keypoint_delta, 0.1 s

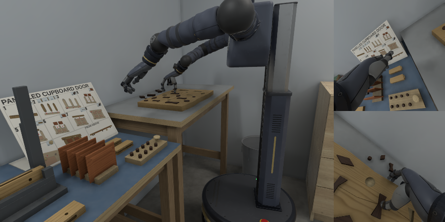R 2 243 1375, -8 100 3, -86 -9 51, 69, tips 13 5 124, 24 89 126, 7 89 126, -10 40 66, -22 39 60. L -120 160 863, 0 100 0, 95 0 -30, 0, tips 64 -96 80, 23 -81 105, 5 -84 111, -13 -78 106, -32 -69 91. Base. Camera 1133, -1 27 96, 100 5 0

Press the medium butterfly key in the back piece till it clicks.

R501494503478499517515501492t502512501i500490500m500488500r500500500l500500500 L498500501500501500500501500t499500500i500500500m500500500r500500500l500499501 B500500500
